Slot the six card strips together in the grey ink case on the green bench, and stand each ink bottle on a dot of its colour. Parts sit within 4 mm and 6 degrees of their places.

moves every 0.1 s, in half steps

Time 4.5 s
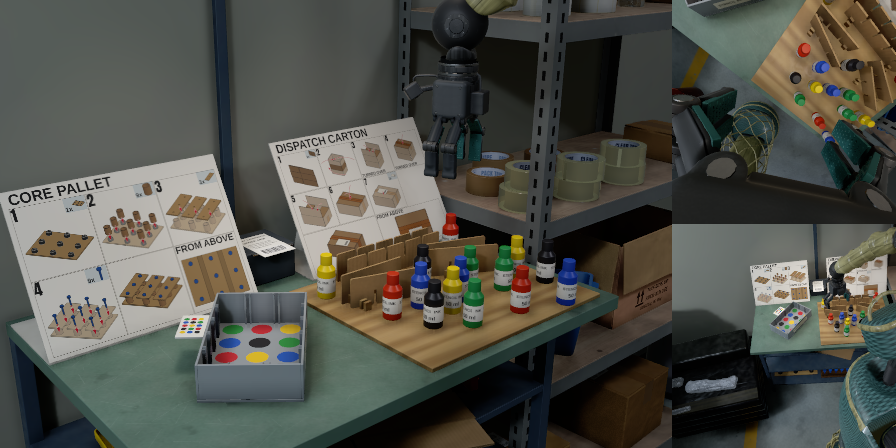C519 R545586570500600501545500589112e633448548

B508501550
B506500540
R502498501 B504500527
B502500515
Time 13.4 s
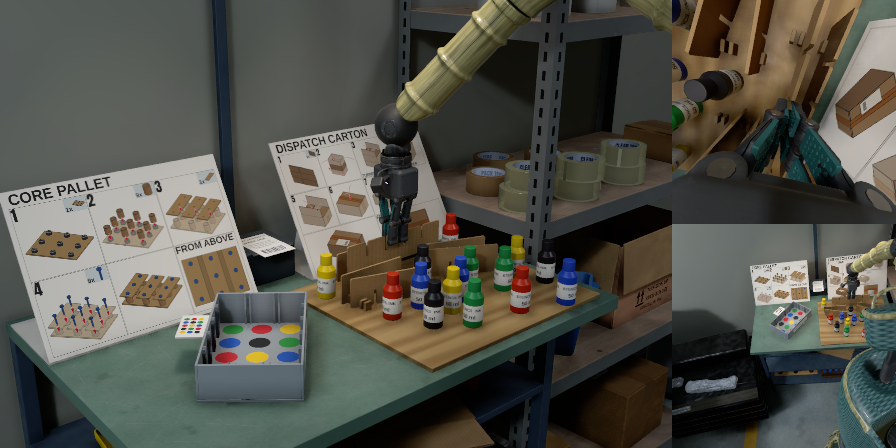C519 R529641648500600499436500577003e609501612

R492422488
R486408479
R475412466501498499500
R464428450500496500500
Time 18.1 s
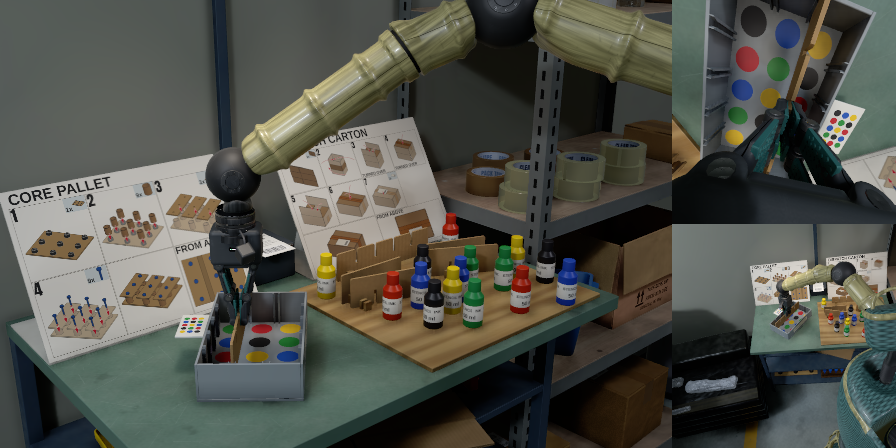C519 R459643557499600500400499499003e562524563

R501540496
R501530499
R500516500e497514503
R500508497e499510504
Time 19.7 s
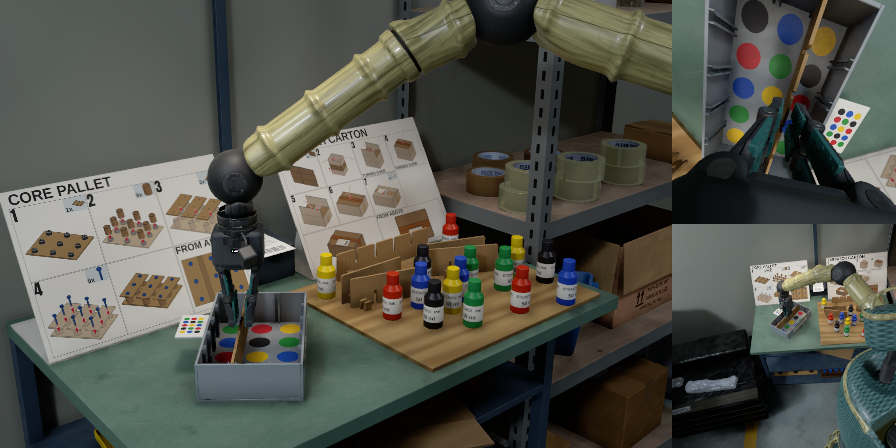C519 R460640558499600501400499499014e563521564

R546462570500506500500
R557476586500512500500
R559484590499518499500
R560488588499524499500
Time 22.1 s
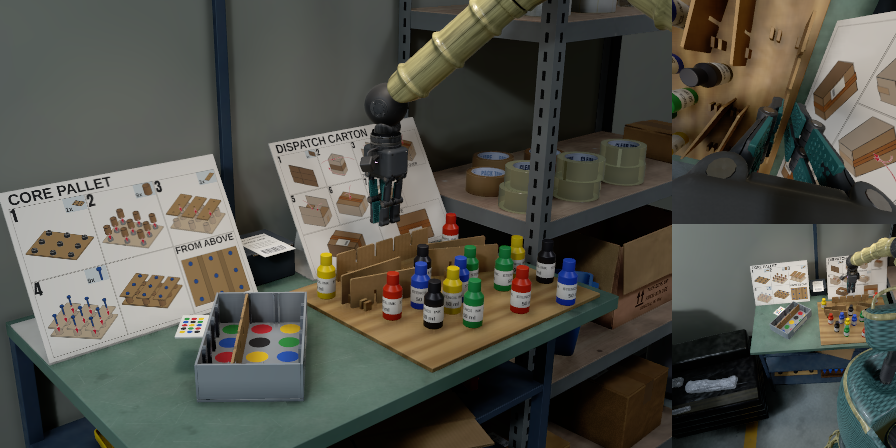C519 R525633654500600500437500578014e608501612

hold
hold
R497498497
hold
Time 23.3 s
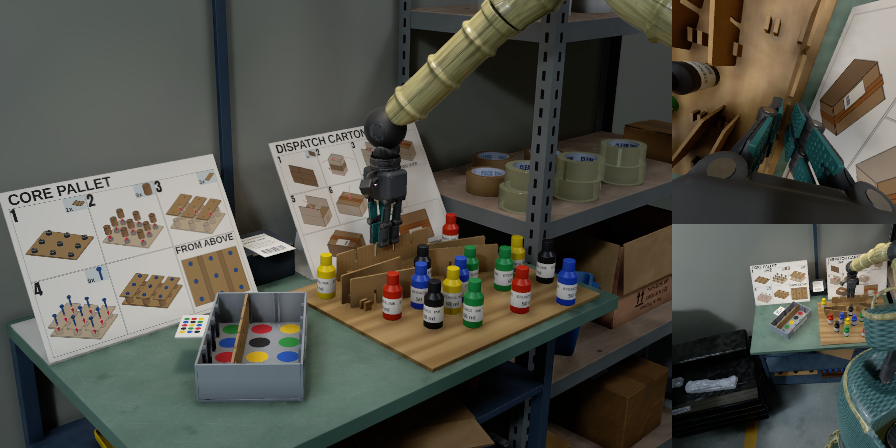C519 R524646654500600500437500578014e605509614

R500516497
hold
hold
R500498497500500500486
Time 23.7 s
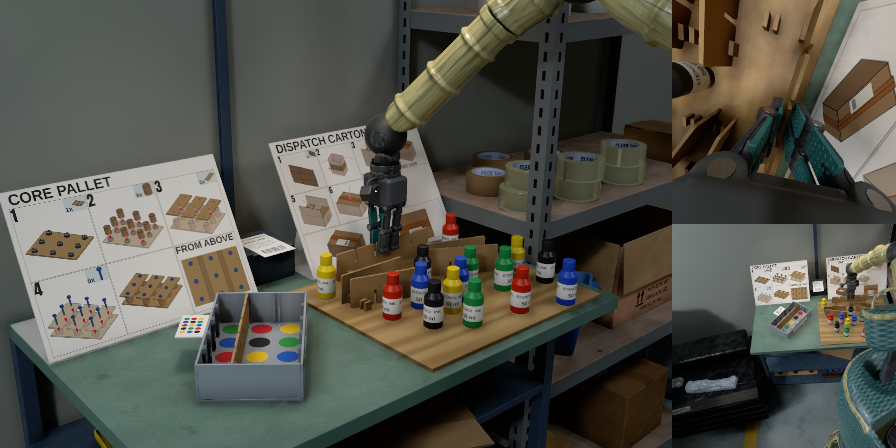C519 R524648654500600500437500578014e604511614

hold
hold
hold
R500498500
hold
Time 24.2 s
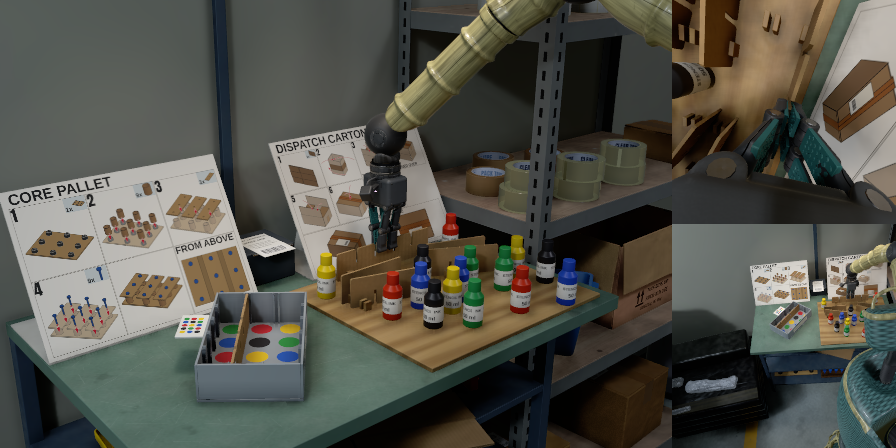C519 R524648654500600500437500578003e604511614

hold
hold
hold
R501488499
R501476499
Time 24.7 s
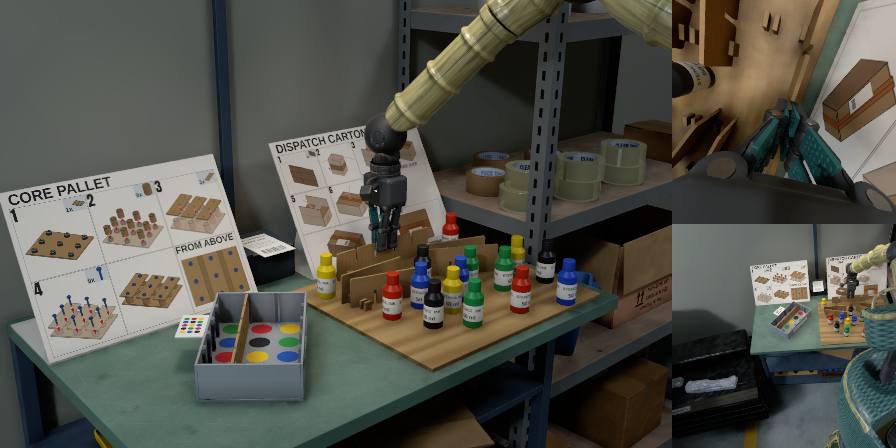C519 R524647654500600500437500578003e604510614

R500470497
R500472497
R499482499
hold
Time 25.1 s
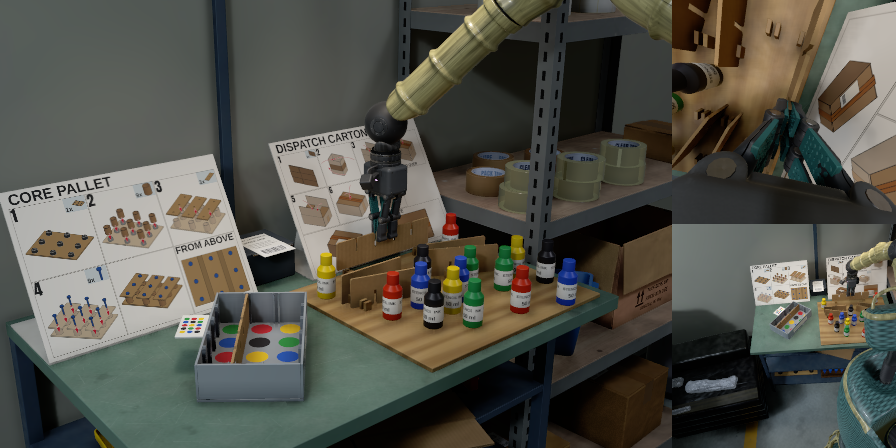C519 R524642654500600500437500578003e606507613

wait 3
R501498499
R501498499
hold
hold
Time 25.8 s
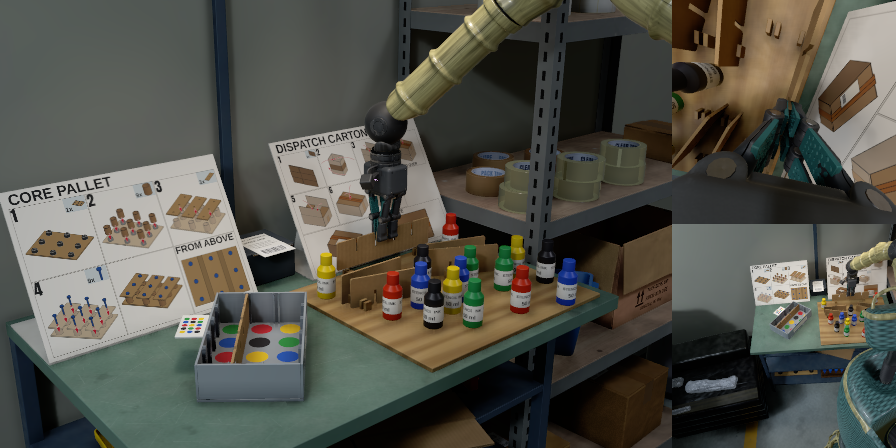C519 R524642654500600500437500578003e606507613

R500476497
R498450493
R492424482
R485412467
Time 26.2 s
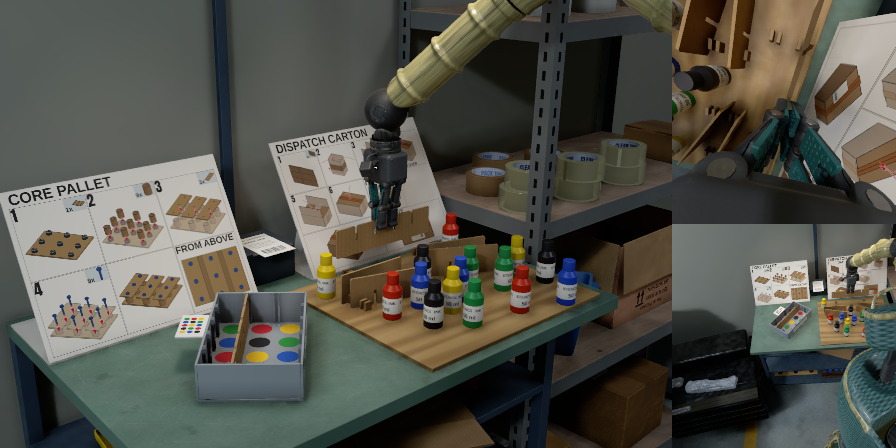C519 R524633652499600500437500578003e608501611

R473416450501496499500
R464430433501492499500
R456448418499488499500
R453464410499482499500
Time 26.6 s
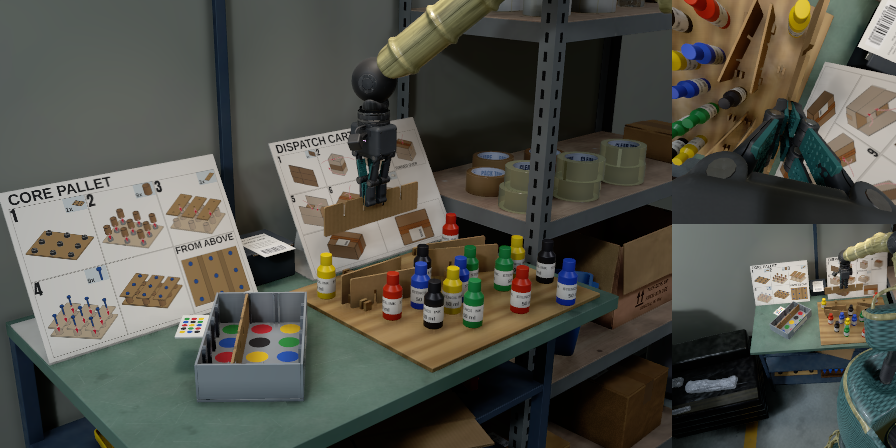C519 R516617639500600500433500574003e607490603

R450480404500474500500
R447488401499468501500
R447496402499464501500
R448504403499462501500
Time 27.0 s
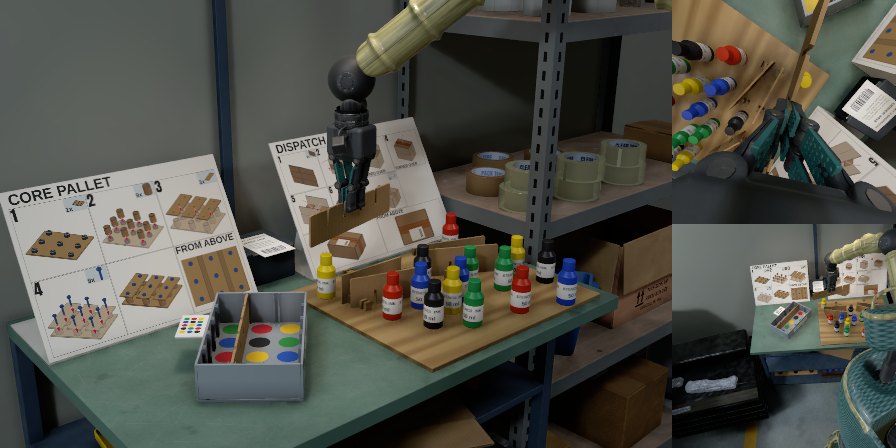C519 R505614618500600500418500557003e600488594

R448508400500460500500
R448508400500460500500
R448508400500460500500
R448508403499462501500
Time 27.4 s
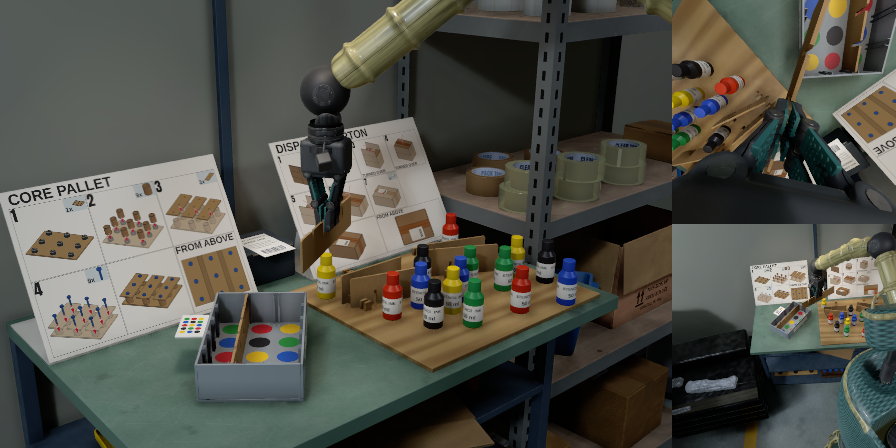C519 R494616596500600501405500530003e592491586

R448510403497464500500
R448512403499468501500
R450516401499474501500
R448518400500480500500
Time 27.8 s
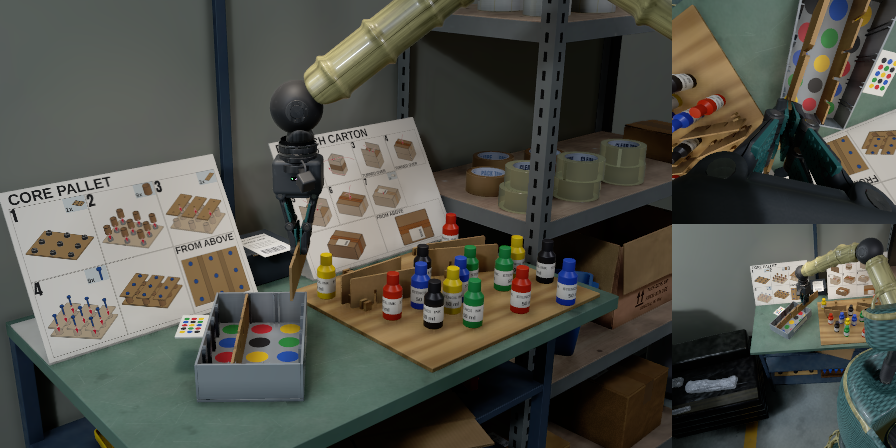C519 R482619575500600500400500506003e582496578

R451528406500486500500e453536454
R454538414e456540456
R468542438499498501500
R482540464
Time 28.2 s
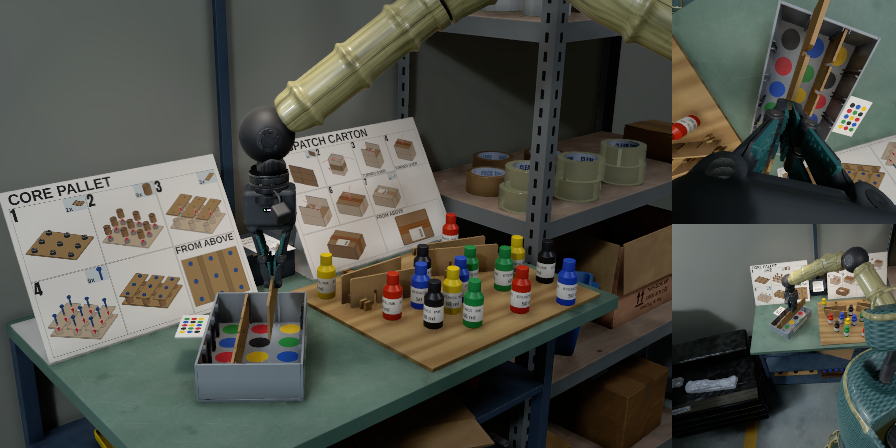C519 R473627557501600500400501499003e572504568

R492524485
hold
R501498501
hold
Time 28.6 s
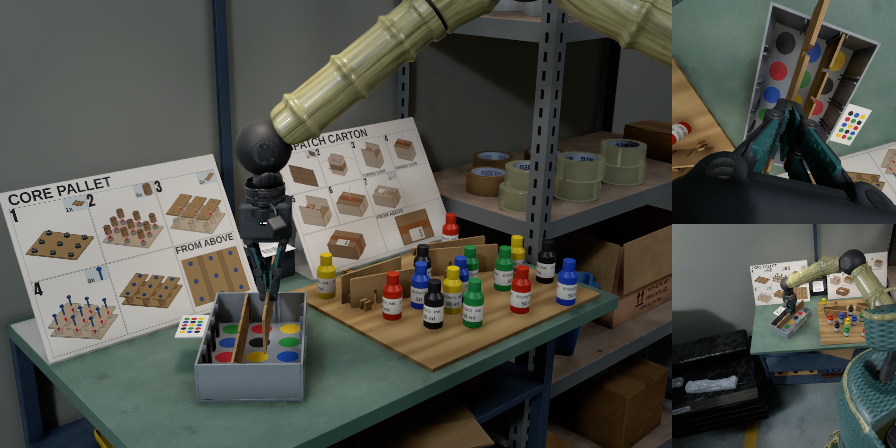C519 R472630555500600500400500499003e571506567

hold
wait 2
R501500501
hold
hold
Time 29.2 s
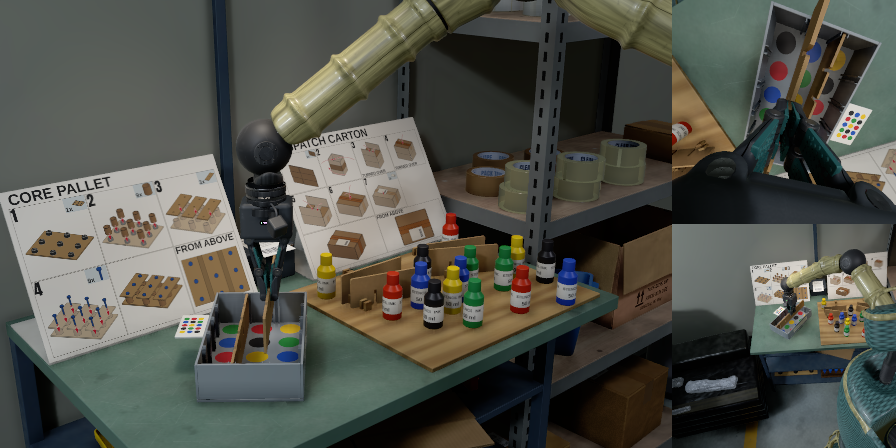C519 R472630556500600500400500499003e571506567

hold
R500508503496500502500
R500518506492500500500
R502522510489500500500
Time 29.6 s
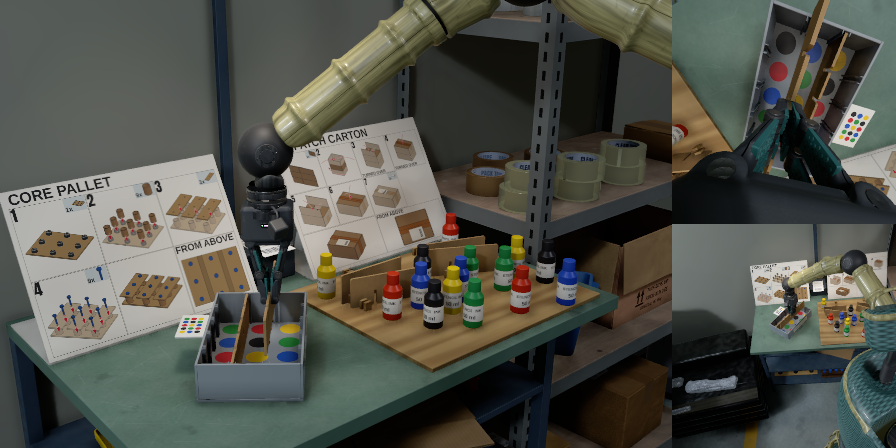C519 R472632556500600496400500499003e571508570

R500518511490500502500
R500512508
R500510503500500500500
R501516499506500500500
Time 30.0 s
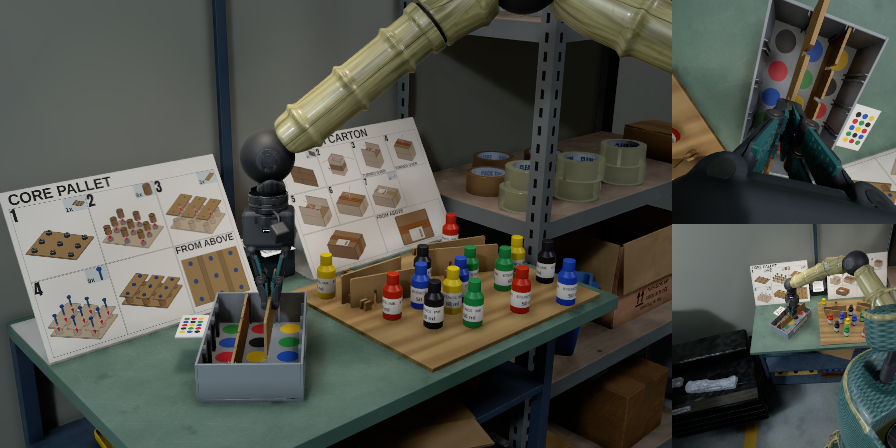C519 R472635558499600493400499499003e571511573

R500524497511500500500
R500538494511500500500
R500546492510500501500
R501548493
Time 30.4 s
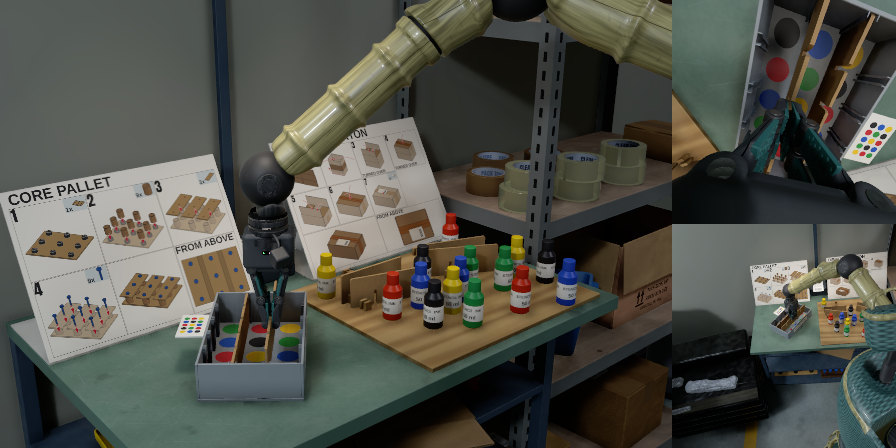C519 R472644557499600501400499499003e568514567

R501540499
R501528499
R501518499
R500508497
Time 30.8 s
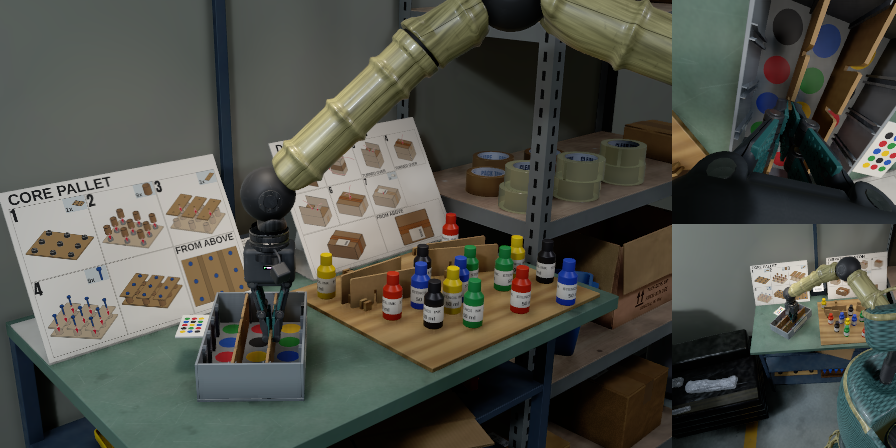C519 R472649557499600501400499499003e566517567

R501508499
hold
hold
R500508497501500499510
R500508497501500499508
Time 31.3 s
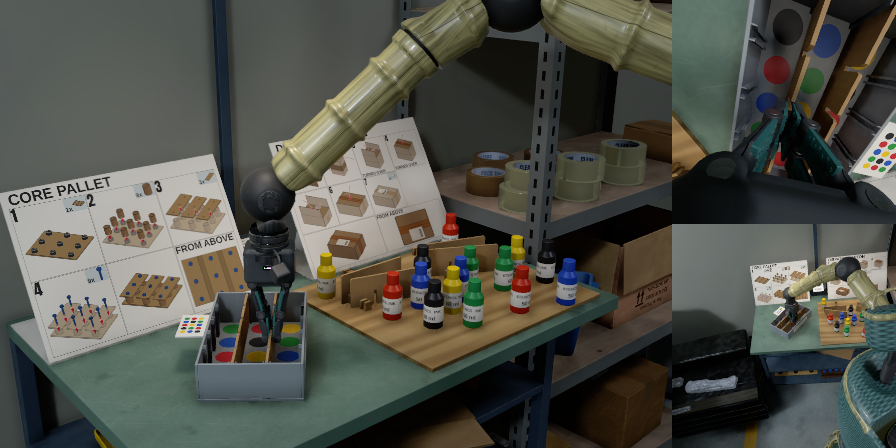C519 R472649557499600501400499499012e566517566

R501506499500500500500
R500498500
R500486500
R500468500
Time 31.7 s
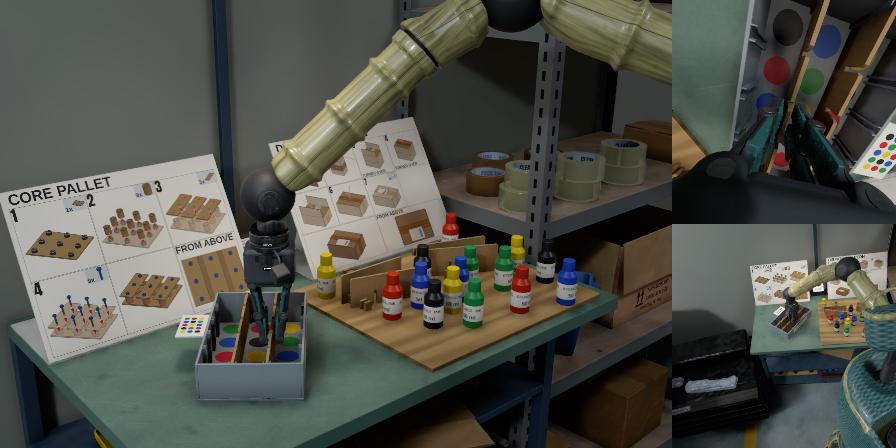C519 R472648557499600501400499499014e566517566

R504452504
R512442511
R527444530500506500500
R547456552500518500500
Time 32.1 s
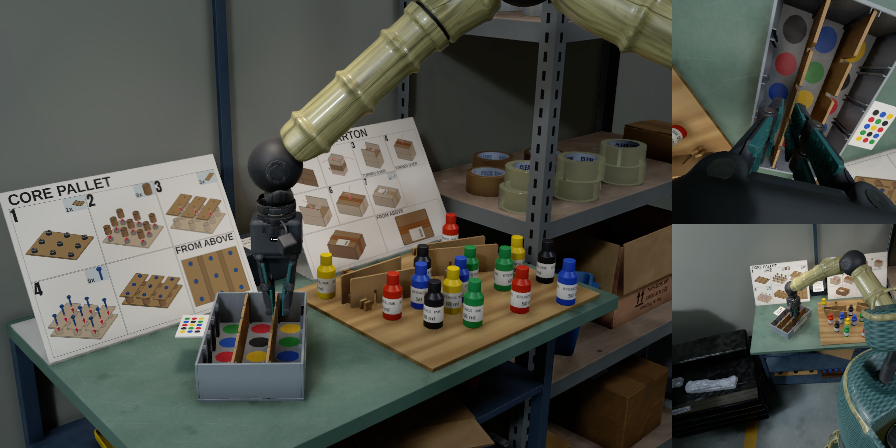C519 R476637561499600501400499503014e571508569

R559470569500534500500
R565480574499550499500
R563486570500558497500
R558490564501562499500
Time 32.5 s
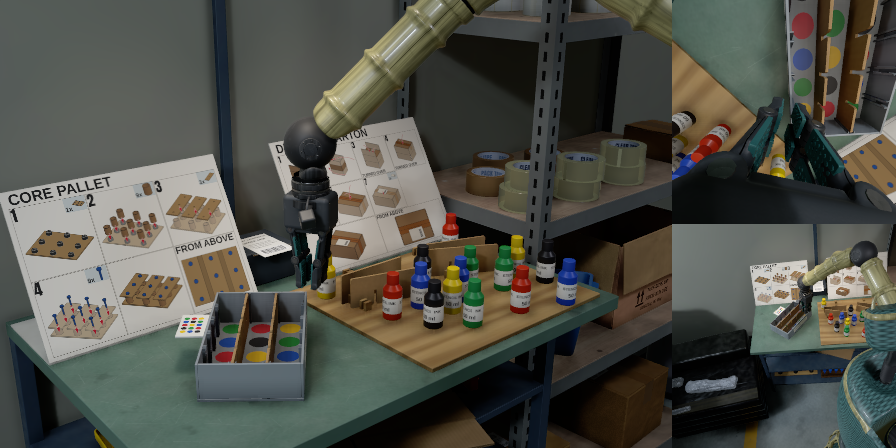C519 R490633577499600501408499539014e579497574

R553492560501562499500
R553494557499562499500
R556494563499562499500
R559496569501560499500
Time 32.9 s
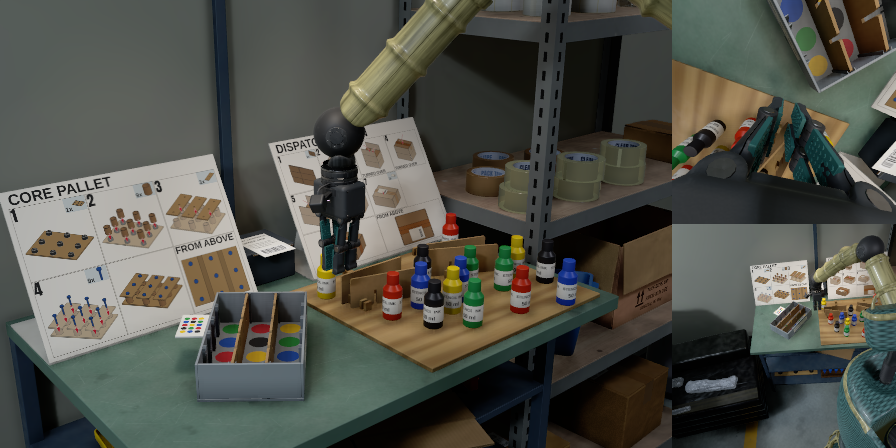C519 R502632590499600500436500577014e585490576

R562496571501554499500
R566498573501542499500
R559502563500526500500
R544506549500512500500
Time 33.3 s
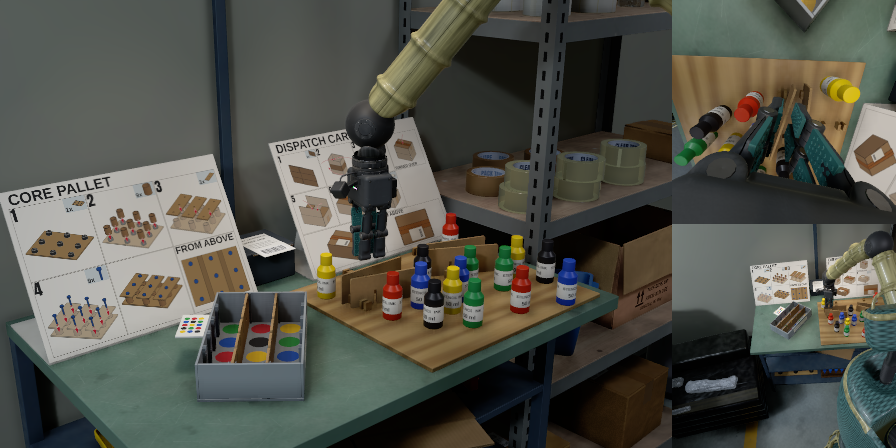C519 R515632605499600500460500591014e592486581

R525508529
R509504508
R501500499
hold
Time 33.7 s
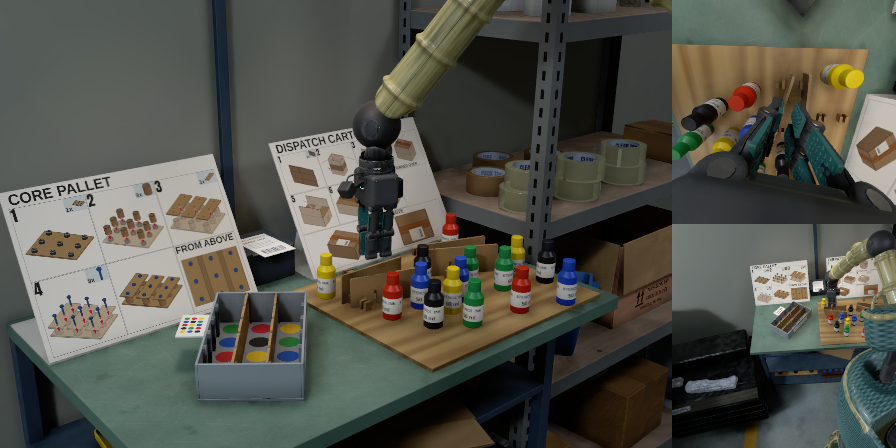C519 R517633607500600500460500592014e593486583

hold
R500516500
R500534500
R500550500
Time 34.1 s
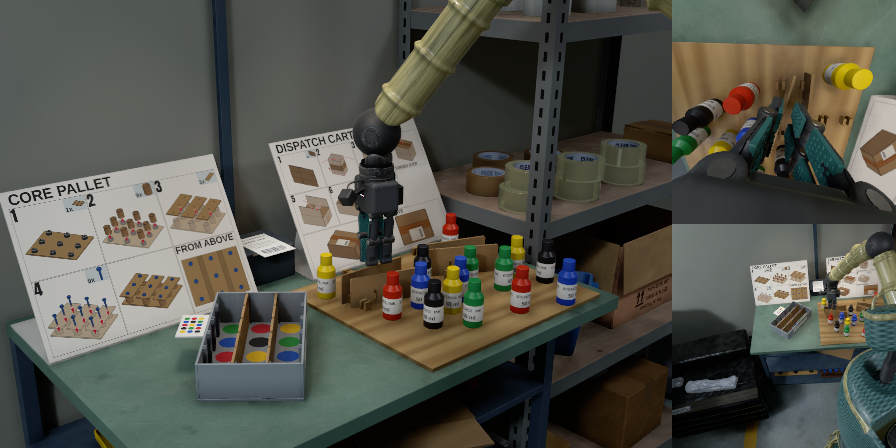C519 R518638607500600500460500592014e592488583

R500558500
R501550499500502500500
R501536499
R499518499500500500500
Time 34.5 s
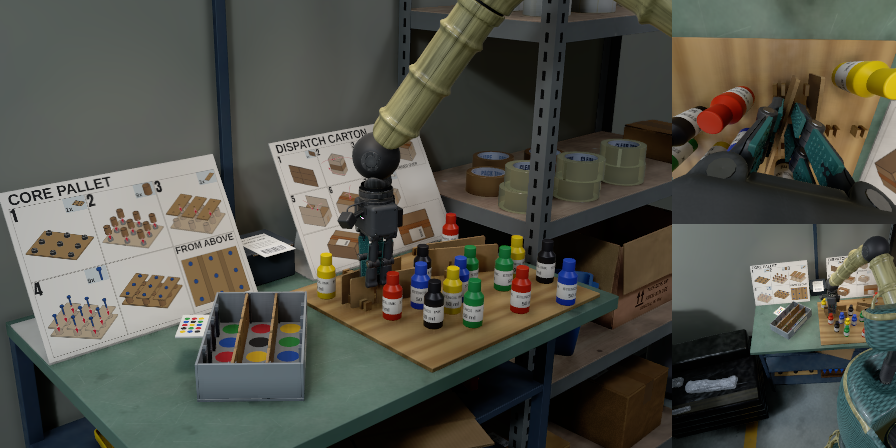C519 R518648607500600500460500592014e587495585

hold
R501498499
R501498499500500500486
hold
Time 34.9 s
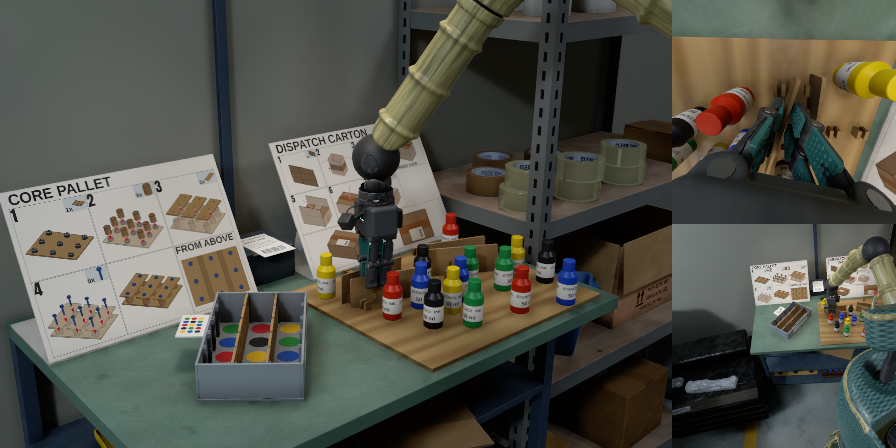C519 R517648607500600500460500592006e587496585

hold
hold
hold
R501492499
R501484499
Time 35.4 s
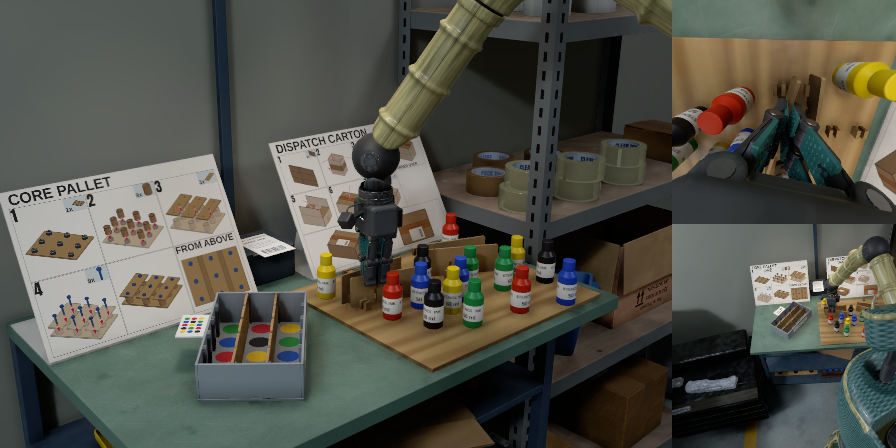C519 R517647607500600500460500592003e587495585

R500480500
R500480500
R500482500
R500484500
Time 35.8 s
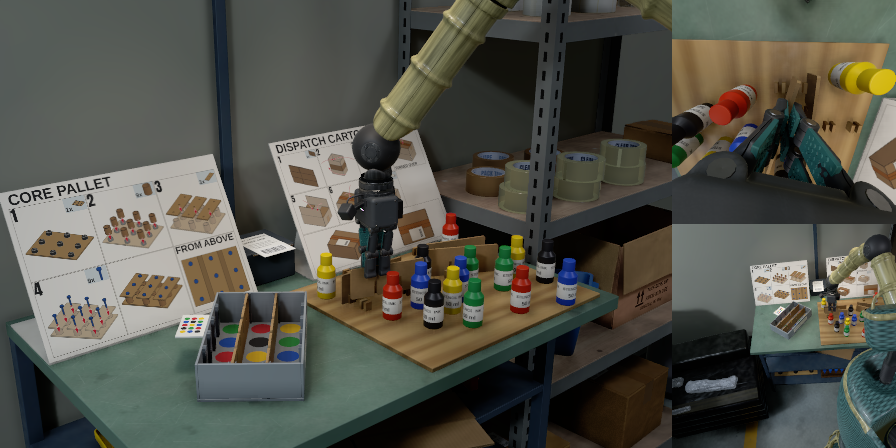C519 R518643607500600500460500592003e589492584

R499488499
hold
hold
hold
R500476500
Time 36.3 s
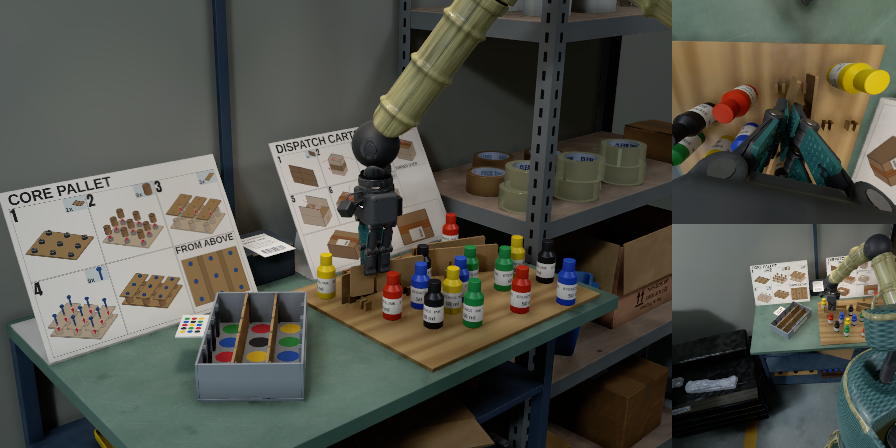C519 R517642607500600500460500592003e590492584

R498448496
R491420486
R482406475
R467414459
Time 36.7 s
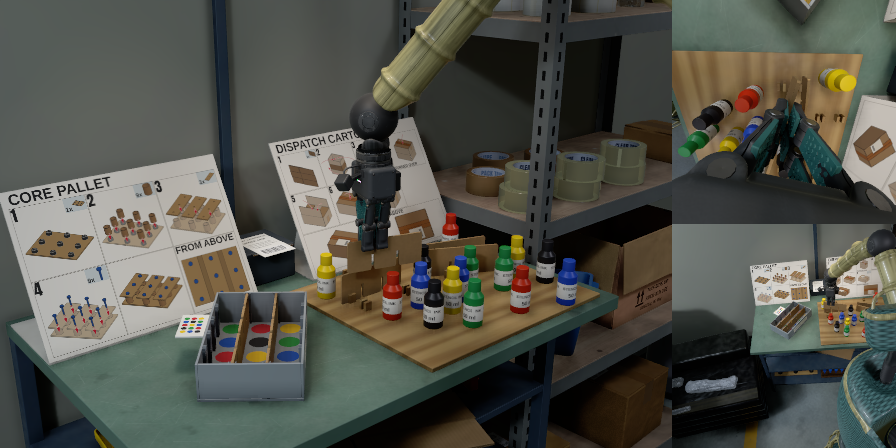C519 R515626605500600500460500592003e595482580

R454436444500504500500
R442466430500510500500
R433490419499512499500
R430508413499516499500
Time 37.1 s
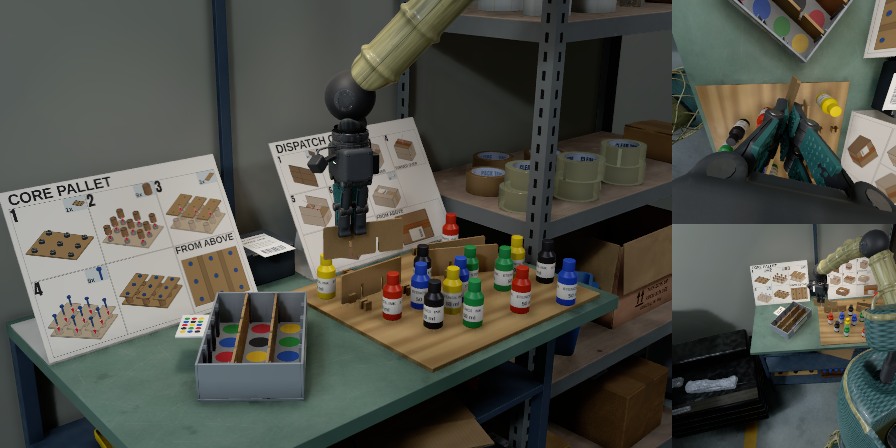C519 R504617590500600500466500594003e590480569

R429514415500520500500
R429516412501520501500
R430518411501522501500
R429518412500522500500
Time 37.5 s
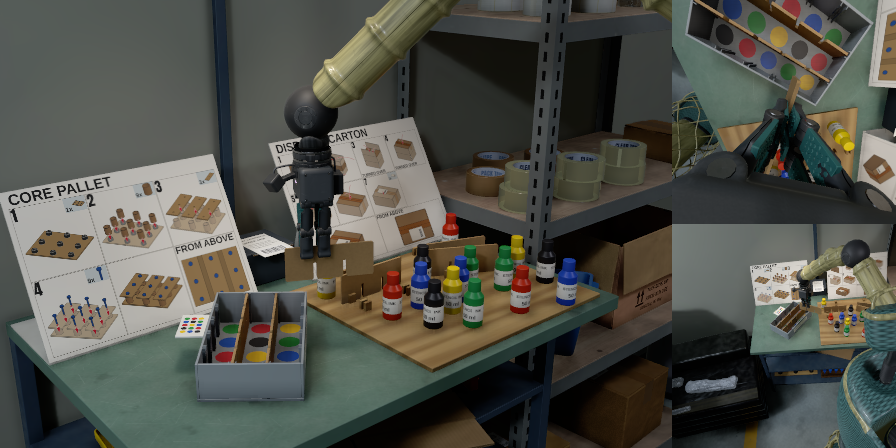C519 R488621572501600500481500598003e578487553

R429518412499520501500
R429518415499518501500
R430518413500516503500
R432520415501512501500
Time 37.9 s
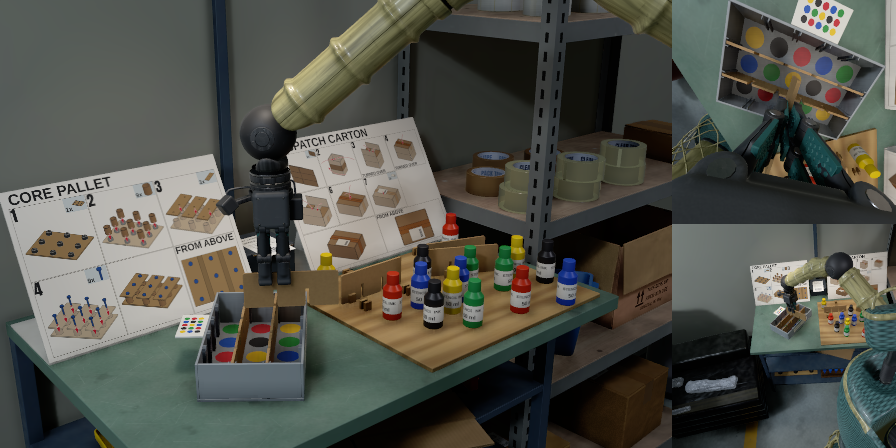C519 R472625553501600500495500600003e568497539

R435520418500508500500
R447522434499504501500
R463520455
R484510477
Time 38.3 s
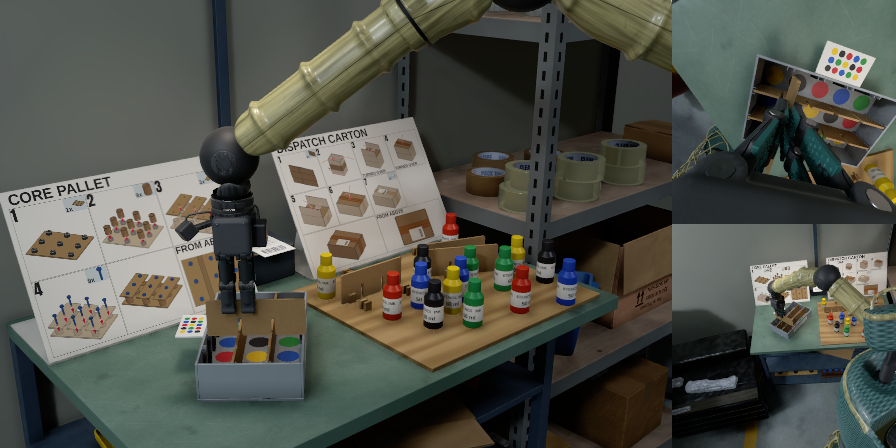C519 R461629538501600500499500600003e561508530

hold
R501500501
hold
hold
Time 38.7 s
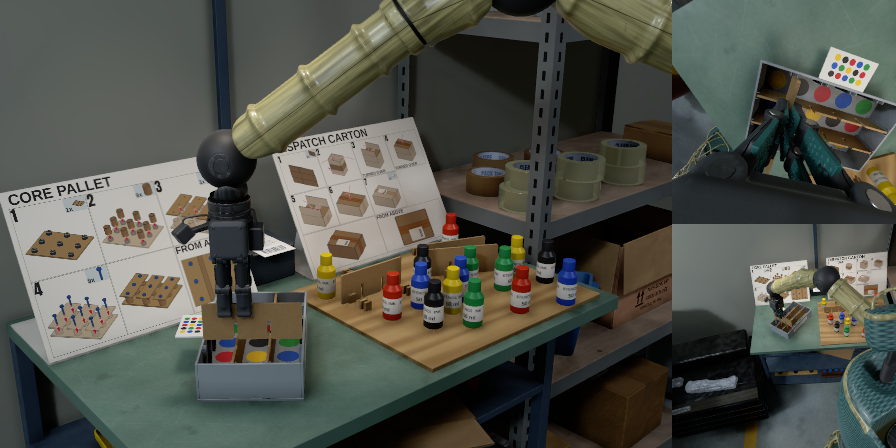C519 R460630537500600500499500600003e561508530

hold
R497508500501500493500
R494518500502500486500
R489526500502500483500
